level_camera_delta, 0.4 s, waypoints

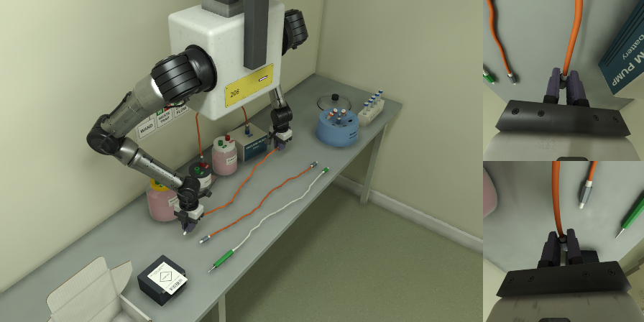R -186 1191 1090, -7 100 -4, 89 4 -46, 15. L 182 1191 1581, 2 100 8, -66 -4 75, 15. Base. Camera 2086, 0 63 78, 100 -1 0

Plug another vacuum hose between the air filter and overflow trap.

R536430492537464487485 L525430460479537533485 B500500500
